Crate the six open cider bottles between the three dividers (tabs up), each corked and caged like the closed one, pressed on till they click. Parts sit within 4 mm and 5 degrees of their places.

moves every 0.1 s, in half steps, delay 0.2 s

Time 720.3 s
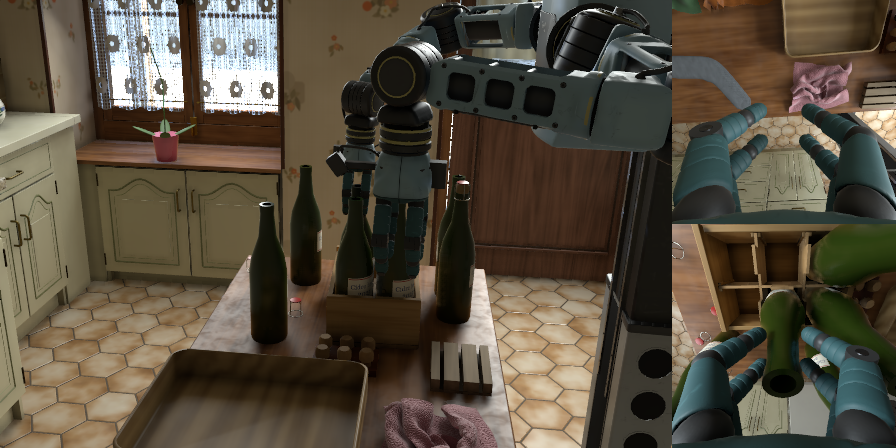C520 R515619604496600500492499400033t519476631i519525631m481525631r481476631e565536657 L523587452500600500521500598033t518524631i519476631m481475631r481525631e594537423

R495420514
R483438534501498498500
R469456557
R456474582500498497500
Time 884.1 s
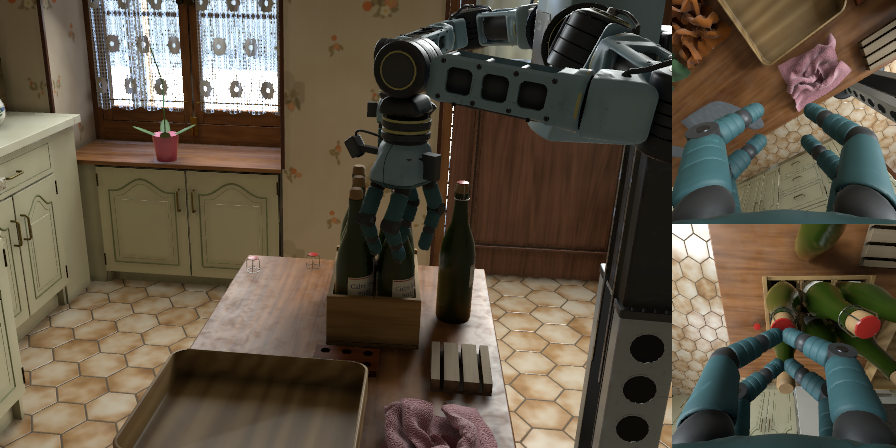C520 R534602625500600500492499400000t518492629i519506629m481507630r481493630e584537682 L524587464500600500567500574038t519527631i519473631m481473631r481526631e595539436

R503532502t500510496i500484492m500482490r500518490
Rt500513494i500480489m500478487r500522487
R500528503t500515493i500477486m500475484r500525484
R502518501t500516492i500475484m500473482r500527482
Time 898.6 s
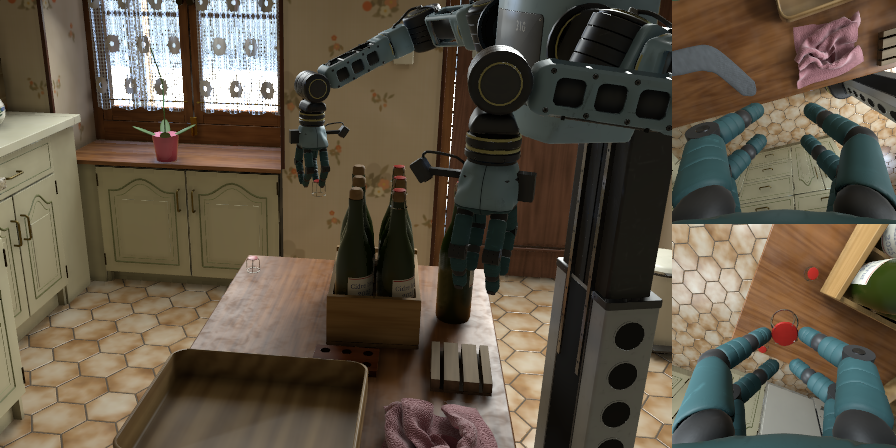C520 R491621658499600500534500406025t518480631i519522631m481513629r481487629e558537681 L546587442500600500541500591038t519527631i519473631m481473631r481526631e622539436

R533400416500508497500
R535408407498510499500
R539420397498510499500
R543436388498510499500
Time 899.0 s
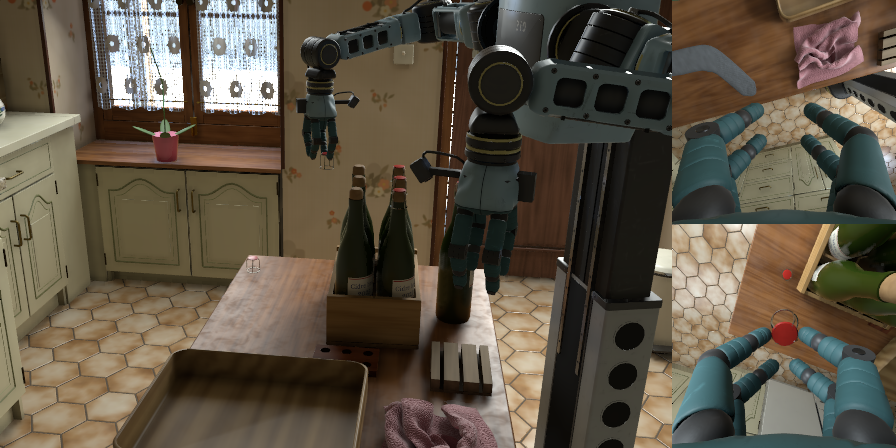C520 R496602645500600500529500404025t518480631i519522631m481513629r481487629e561533683 L546587442500600500541500591038t519527631i519473631m481473631r481526631e622539436

R546458380498508499500e448498480
R547476376498508499500e435500471
R546494380498508499500e430502464
R542508393498508499500
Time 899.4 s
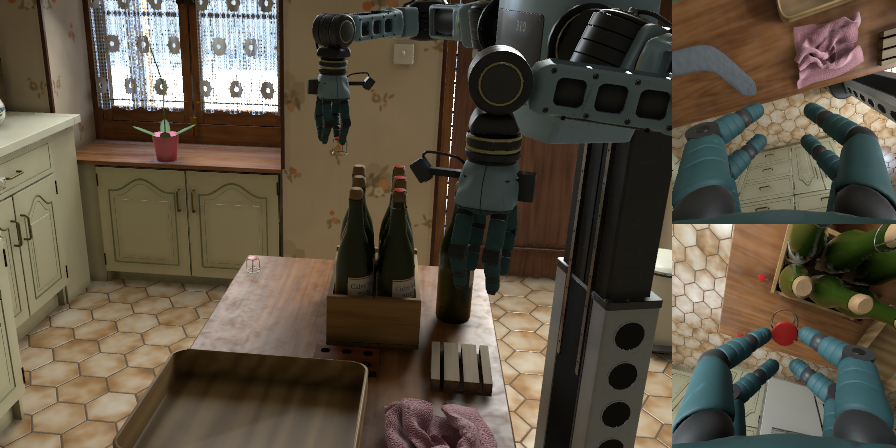C520 R503590626499600500523501403025t518480631i519522631m481513629r481487629e556533681 L546587442500600500541500591038t519527631i519473631m481473631r481526631e622539436

R534522418
R523528447498504499500
R514524473
R507512490
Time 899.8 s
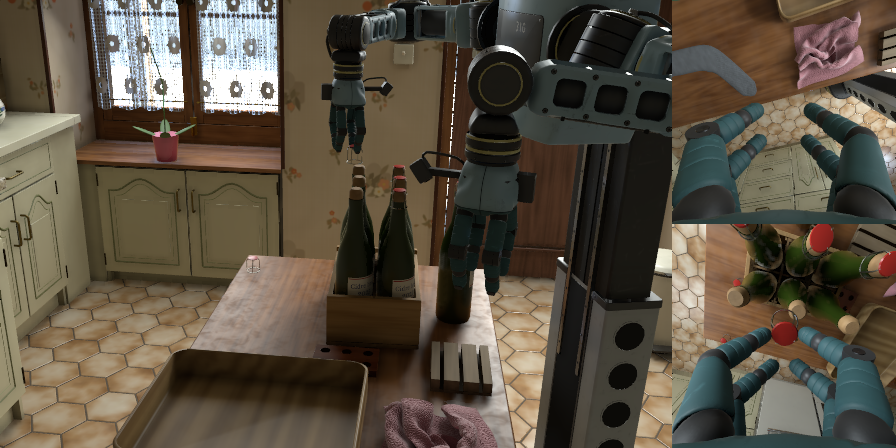C520 R510590606499600501519501402025t518480631i519522631m481513629r481487629e545534675 L546587442500600500541500591038t519527631i519473631m481473631r481526631e622539436

hold
hold
hold
R501512506
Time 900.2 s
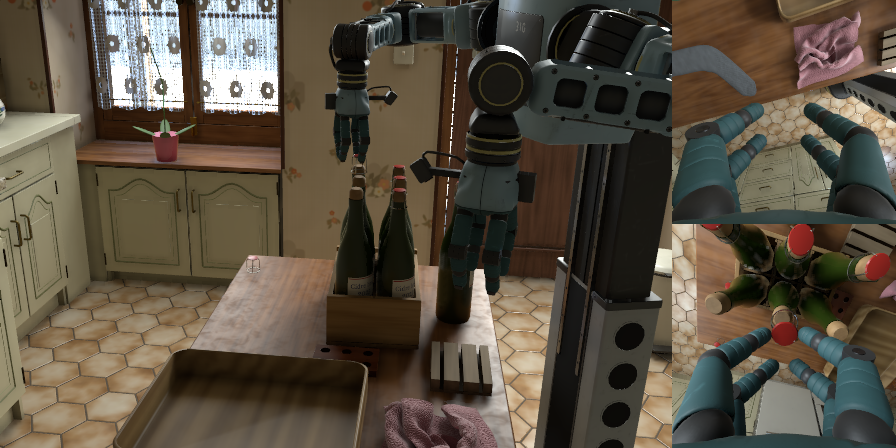C520 R512593603500600500518500402025t518480631i519522631m481513629r481487629e542535673 L546587442500600500541500591038t519527631i519473631m481473631r481526631e622539436

R501526508498500499500
R501538508
R502542504
R502536501
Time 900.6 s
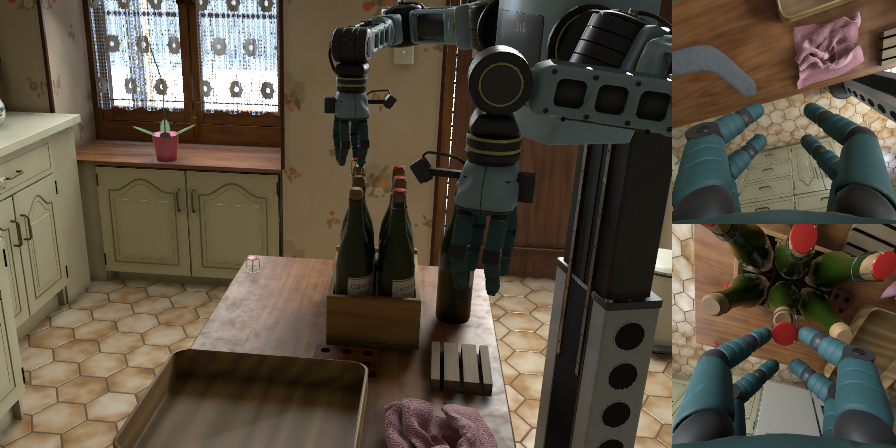C520 R511596603500600500518500402025t518480631i519522631m481513629r481487629e543536673 L546587442500600500541500591038t519527631i519473631m481473631r481526631e622539436

R502526501
R502518501
R503514502t500504499i500494499
Rt500501500i500498500
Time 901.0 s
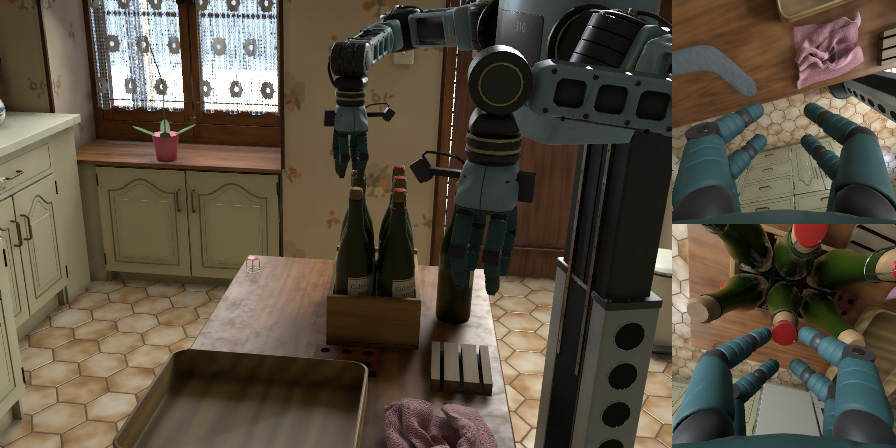C520 R511603603500600500518499402025t518480631i519522631m481513629r481487629e543538673 L546587442500600500541500591038t519527631i519473631m481473631r481526631e622539436

Rt500499500i500501500m500501500r500499500
R502500501t500497500i500503500m500504500r500496500
Rt500496499i500504499m500505500r500495500
Rt500497500
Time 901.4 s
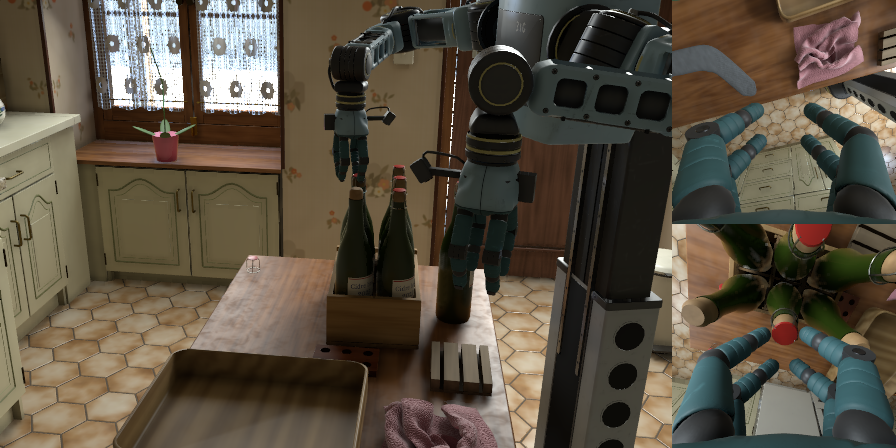C520 R511604604500600500518500402028t518479631i519523632m481514629r481487629e543538673 L546587442500600500541500591038t519527631i519473631m481473631r481526631e622539436

Ri500499500m500506501r500494501
Rm500505501r500494501
Rm500505501r500495501
hold
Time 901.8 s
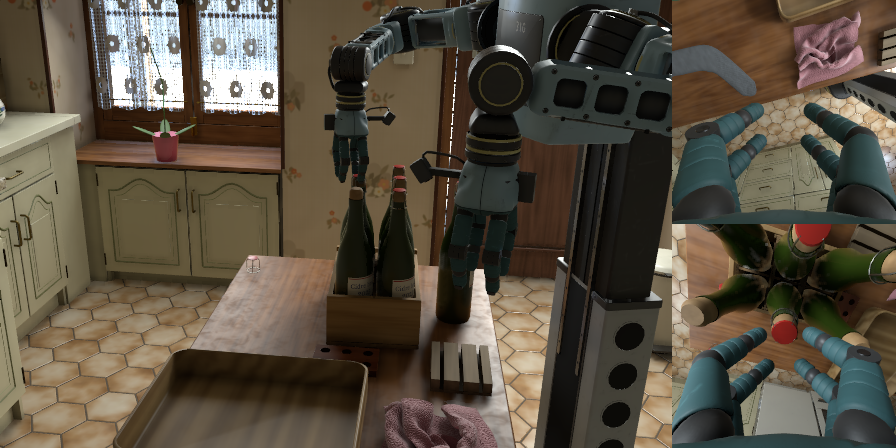C520 R511604604500600500518500402033t518476631i519525631m481520630r481481630e543538673 L546587442500600500541500591038t519527631i519473631m481473631r481526631e622539436

Rm500502501r500498501
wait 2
R503486500
R503474500t500505500i500495500m500495500r500505500
R503474500
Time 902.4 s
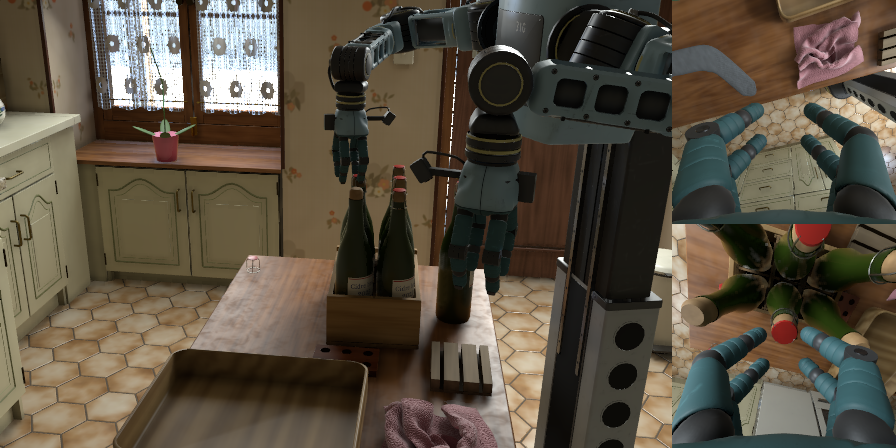C520 R511604604500600500518499402032t518476631i519524631m481524631r481476631e543538673 L546587442500600500541500591038t519527631i519473631m481473631r481526631e622539436

Rt500505500i500495500m500495500r500505500
Rt500505500i500495500m500495500r500505500
Rt500505500i500495500m500495500r500505500
Rt500505500i500495500m500495500r500505500
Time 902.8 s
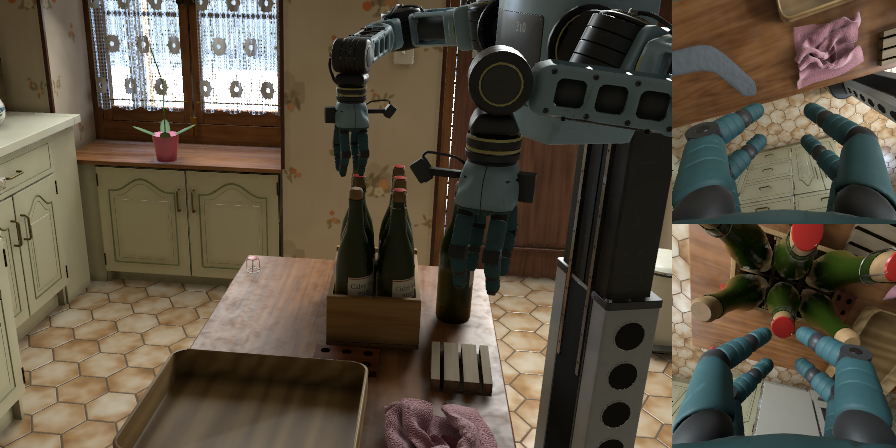C520 R512600603500600500518499402021t518481631i519519631m481519631r481481631e543537673 L546587442500600500541500591038t519527631i519473631m481473631r481526631e622539436

R502500501t500505500i500495500m500495500r500505500
Rt500505500i500495500m500495500r500505500
Rt500504499i500494498m500494498r500506498
Rt500513494i500481491m500481491r500519491
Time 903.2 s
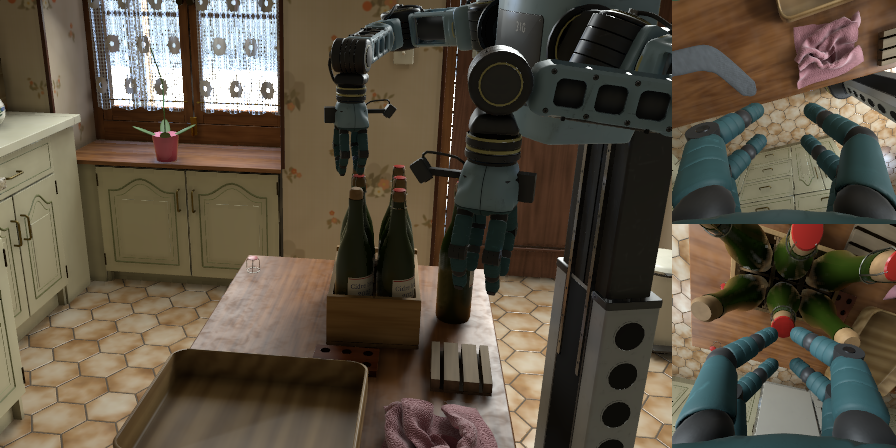C520 R512600603500600500518499402009t518488631i519513631m481513631r481487631e543537673 L546587442500600500541500591038t519527631i519473631m481473631r481526631e622539436

R502500501t500505498i500493497m500493497r500507497
R502508501t500509496i500487494m500487494r500513494
R502516501t500498501i500502501m500502501r500498501
R502520501t500499501i500500501m500500501r500500501
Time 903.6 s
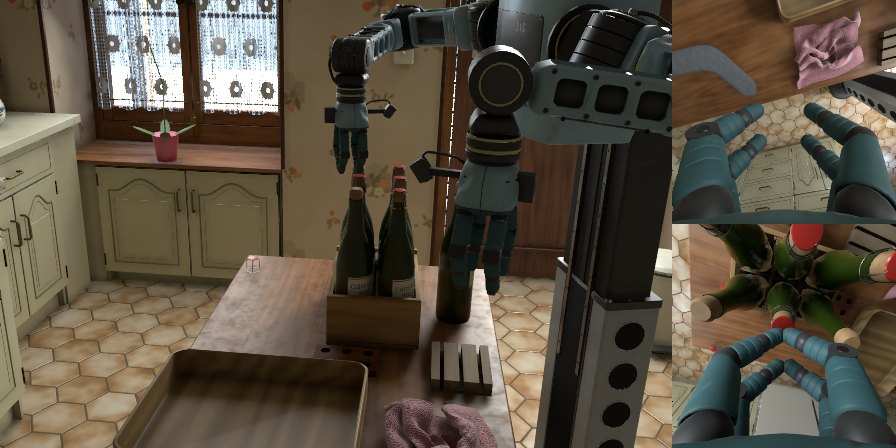C520 R511600603500600500518500402000t518494629i519506629m481506629r481494629e543537673 L546587442500600500541500591038t519527631i519473631m481473631r481526631e622539436

R503520502t500497502i500504502m500504502r500496502
R503522502i500503501m500502501r500498501
R503528502t500501500i500497499m500496498r500504498
R502530501t500503499i500492497m500490496r500510496
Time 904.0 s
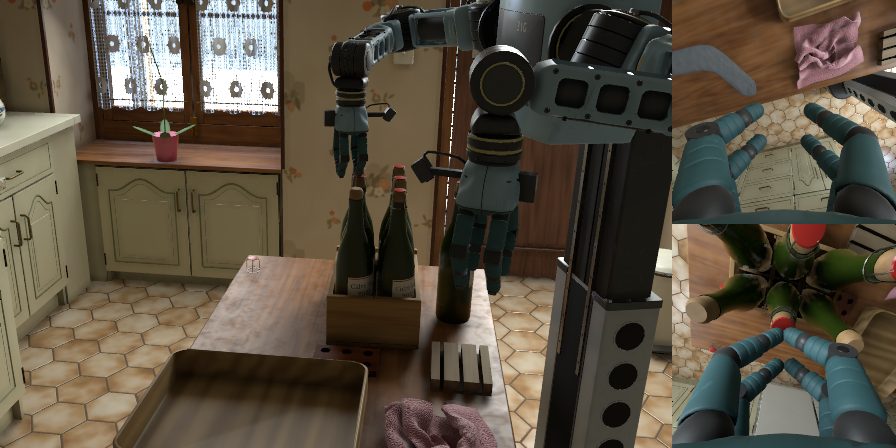C520 R511602603500600500518500402000t518493629i519507629m481508630r481492630e542538673 L546587442500600500541500591038t519527631i519473631m481473631r481526631e622539436

R503532502t500505498i500490496m500488495r500512495
Rt500509496i500485493m500485492r500515492
R502528504t500512495i500481490m500481489r500519489
R500518503t500514494i500479488m500478486r500522486
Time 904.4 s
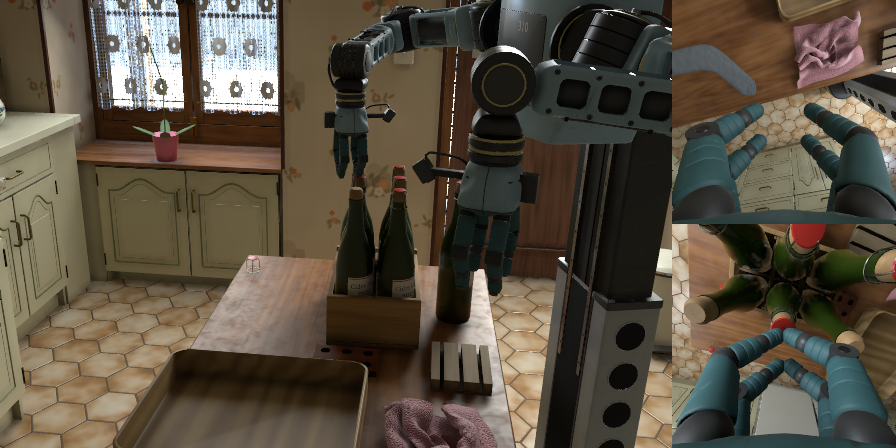C520 R512602603501600500518500402000t518494628i519506628m481506629r481494629e542538672 L546587442500600500541500591038t519527631i519473631m481473631r481526631e622539436

R502506501t500516493i500475486m500475483r500525483
R502494501t500516492i500475485m500474482r500526482
R502482501m500474483r500526483
R503482500t501508496i500485491m500484490r500516490
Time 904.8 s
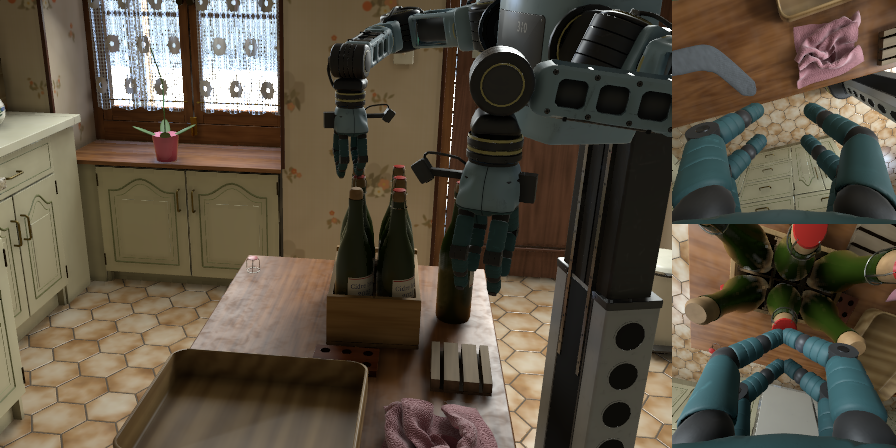C520 R511602603501600500518500402000t518494628i519504628m481505629r481495629e542538672 L546587442500600500541500591038t519527631i519473631m481473631r481526631e622539436

Rt501494501i500504500m500503499r500497499
Rt500483503i500518503m500517502r500483502
Rt500483502i500519503m500518502r500482502
hold
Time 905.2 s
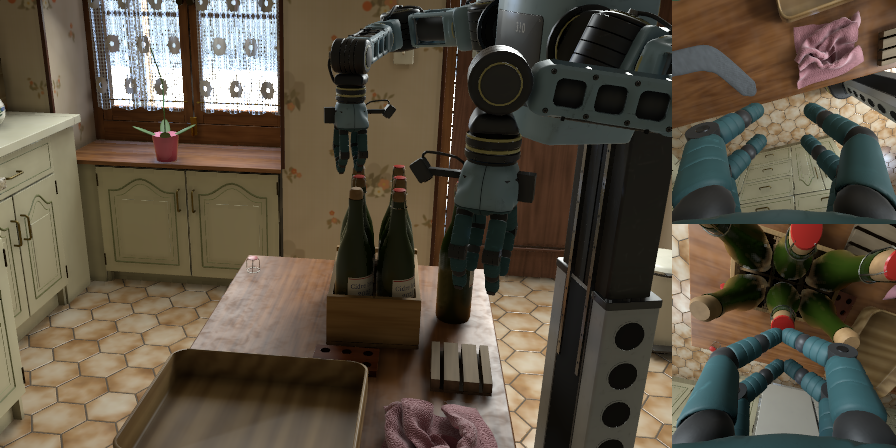C520 R512600603500600500518499402000t519491629i519506628m481507629r481493629e542538673 L546587442500600500541500591038t519527631i519473631m481473631r481526631e622539436

hold
hold
hold
R503508502i500501500
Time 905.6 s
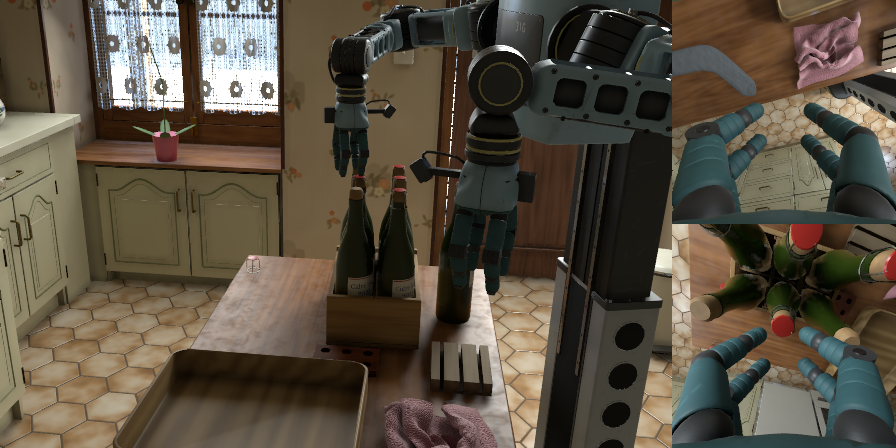C520 R511600603500600500518499402031t519476631i519523631m481523631r481477631e543538673 L546587442500600500541500591038t519527631i519473631m481473631r481526631e622539436

R503518502
R502522501
R502520501
R502512501e497496498
hold
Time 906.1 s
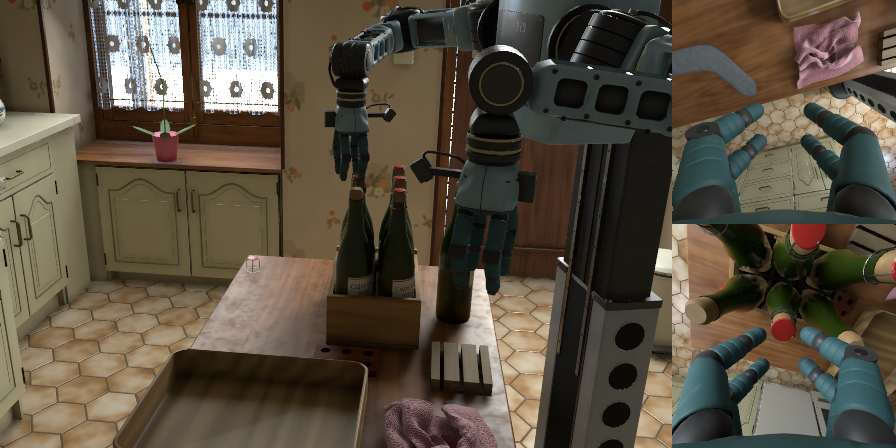C520 R512603603500600500518499402032t519476631i519524631m481524631r481476631e543538673 L546587442500600500541500591038t519527631i519473631m481473631r481526631e622539436

hold
hold
hold
hold
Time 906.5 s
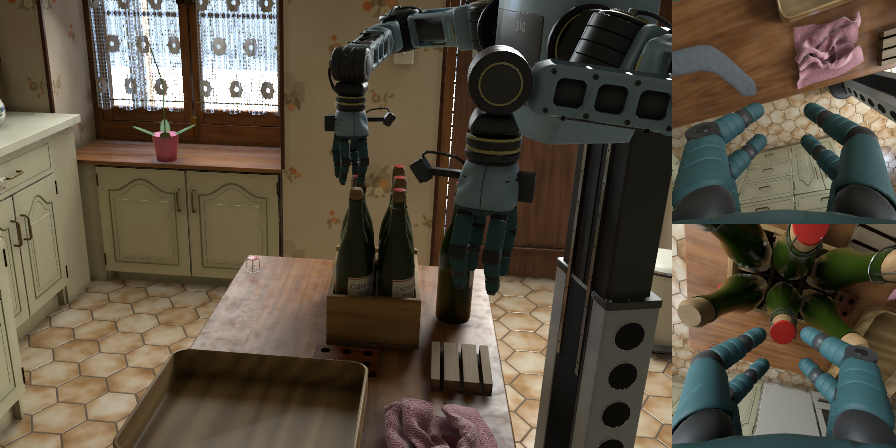C520 R512604603500600500518500402032t519476631i519524631m481524631r481476631e542538673 L546587442500600500541500591038t519527631i519473631m481473631r481526631e622539436

hold
Rt500509500i500495500m500496500r500504500
hold
Rt500501500i500495500m500496500r500504500
Rt500497500i500500499m500496500r500504500
Rm500496501r500504501
Rt500502500i500498500m500499500r500501500
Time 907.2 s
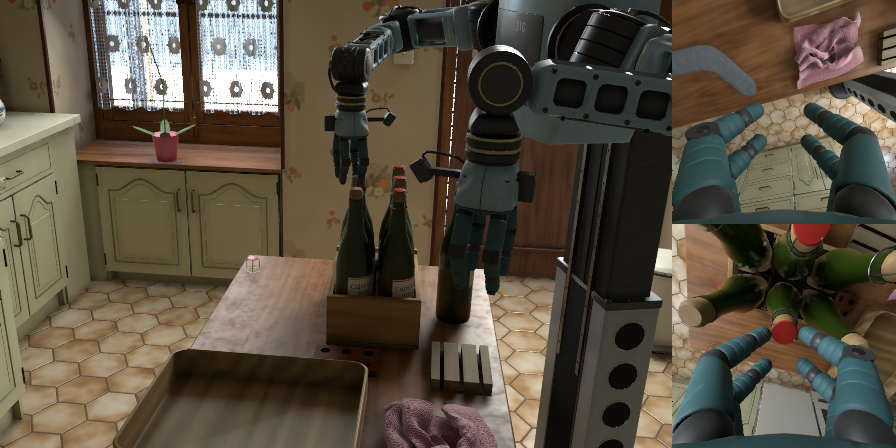C520 R512604603500600500518500402026t519479631i519522632m481520631r481480631e542538673 L546587442500600500541500591038t519527631i519473631m481473631r481526631e622539436

Rt500506498i500492498m500496498r500504498
Rm500496498r500504498
R502498501i500492498m500496498r500504498
R502494501t500505499
